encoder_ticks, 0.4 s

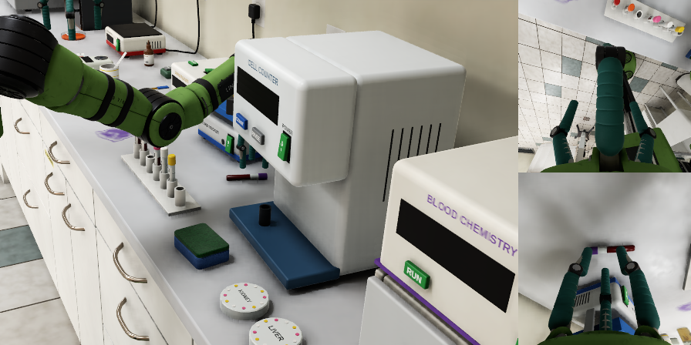R joints 51 16 19 56 -5 -109 -80, 556 -421 51, 0 1 -100, -81 59 1, 42. L joints 111 2 -89 71 -70 98 -109, 468 -57 307, 0 0 -100, 0 -100 0, 102. Torso joints 804. Camera -713 -795 644, 87 25 -43, 29 -96 4
2628,2230,2270,2690,1988,805,1138,42,3314,2066,1034,2853,1247,3165,804,102,804

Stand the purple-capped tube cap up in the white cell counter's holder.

2634,2232,2271,2678,1984,809,1150,42,3314,2066,1034,2852,1247,3165,804,102,804
